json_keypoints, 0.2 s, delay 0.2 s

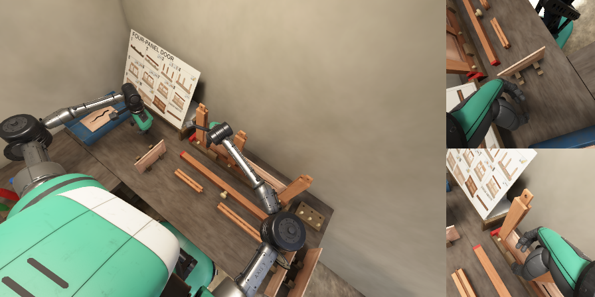R 510 123 245, -15 10 -98, 90 43 -9, 31, tips 15 23 124, 24 69 126, 6 69 125, -10 40 66, -22 39 60. L 388 451 166, -9 58 -81, -9 80 59, 27, tips 15 -27 124, 23 -68 126, 6 -69 125, -10 -40 65, -21 -39 59. Base. Camera 139 -117 964, 45 21 -87, 59 -80 12
{"right": {"points": [527.2, 110.6, 362.8, 486.7, 111.6, 247.0, 532.6, 133.6, 242.4], "thumb": [15.2, 23.0, 124.4], "index": [24.1, 69.2, 125.5], "middle": [6.0, 69.0, 124.9], "ring": [-10.0, 40.0, 65.9], "little": [-21.6, 38.6, 59.7]}, "left": {"points": [399.0, 381.4, 263.2, 385.6, 470.2, 180.3, 389.8, 432.7, 152.6], "thumb": [15.3, -26.9, 124.2], "index": [23.4, -68.4, 125.6], "middle": [6.2, -68.8, 125.3], "ring": [-10.2, -40.0, 65.4], "little": [-21.2, -38.9, 59.4]}, "base": [0.0, 0.0, 0.000]}

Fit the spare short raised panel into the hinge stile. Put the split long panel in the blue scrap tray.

{"right": {"points": [481.1, 39.5, 367.9, 446.2, 29.3, 250.8, 484.3, 63.3, 247.6], "thumb": [15.0, 23.3, 124.4], "index": [24.1, 69.2, 125.6], "middle": [5.9, 70.0, 125.3], "ring": [-10.1, 40.2, 65.5], "little": [-21.4, 38.6, 59.7]}, "left": {"points": [405.1, 283.7, 270.8, 383.8, 367.1, 183.4, 395.1, 325.9, 156.1], "thumb": [15.3, -23.4, 124.9], "index": [23.5, -69.7, 126.0], "middle": [6.2, -70.1, 125.7], "ring": [-9.7, -40.2, 65.8], "little": [-21.0, -39.0, 60.3]}, "base": [0.1, 0.1, 0.000]}
